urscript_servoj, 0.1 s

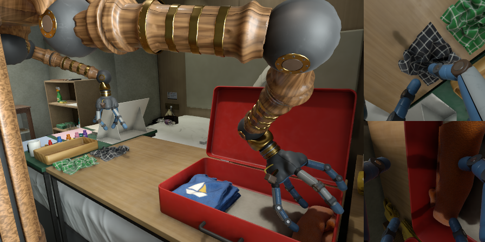R joints 78 86 -127 111 37 -89 4, 502 -680 103, 2 -71 -70, 69 52 -50, 162, tips 0 -91 179, 91 0 179, 0 91 179, -90 0 179. L joints 71 96 -113 120 84 -68 51, 545 395 179, 0 1 -100, -100 -3 0, 26, tips 0 23 179, 146 0 157, 0 -23 179, -146 0 157. Torso joints 397. Base. Camera -184 -768 502, 75 63 -23, 64 -77 -4
servoj([1.3587, 1.5019, -2.2215, 1.9334, 0.6377, -1.5564, 0.0662]) # right
rq_move(44) # right
set_thumb([0.000, -0.091, 0.179]) # right
set_index([0.091, 0.000, 0.179]) # right
set_middle([0.000, 0.091, 0.179]) # right
set_ring([-0.090, 0.000, 0.179]) # right
servoj([1.2446, 1.6740, -1.9653, 2.0908, 1.4580, -1.1813, 0.8816]) # left
rq_move(221) # left
set_thumb([0.000, 0.023, 0.179]) # left
set_index([0.146, 0.000, 0.157]) # left
set_middle([0.000, -0.023, 0.179]) # left
set_ring([-0.146, 0.000, 0.157]) # left
set_torso([0.397])
set_base([0.000, 0.000, 0.0000])

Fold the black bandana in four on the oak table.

servoj([1.3902, 1.5326, -2.1744, 1.9870, 0.7134, -1.5330, 0.0141]) # right
rq_move(43) # right
set_ring([-0.091, 0.000, 0.179]) # right
rq_move(220) # left
set_middle([0.000, -0.024, 0.179]) # left
set_base([0.000, 0.000, 0.0004])
